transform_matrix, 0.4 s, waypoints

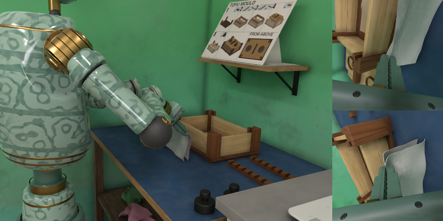R 502 -95 934, 71 -1 -71, -71 0 -71, 2. L 503 103 935, 71 0 -71, -71 0 -71, 2. Base. Camera -105 -1129 1307, 44 87 -23, 89 -45 2
right matrix: -0.007 -0.708 0.706 0.502 -1.000 0.001 -0.008 -0.095 0.004 -0.706 -0.708 0.934; gripper: 0.002
left matrix: 0.003 -0.707 0.707 0.503 -1.000 -0.004 0.000 0.103 0.003 -0.707 -0.707 0.935; gripper: 0.002
base: 0.000 0.000 0.000

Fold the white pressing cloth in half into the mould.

right matrix: -0.006 -0.702 0.712 0.481 -1.000 0.002 -0.007 -0.095 0.003 -0.712 -0.702 0.905; gripper: 0.001
left matrix: 0.000 -0.701 0.713 0.481 -1.000 -0.003 -0.002 0.102 0.003 -0.713 -0.701 0.906; gripper: 0.001
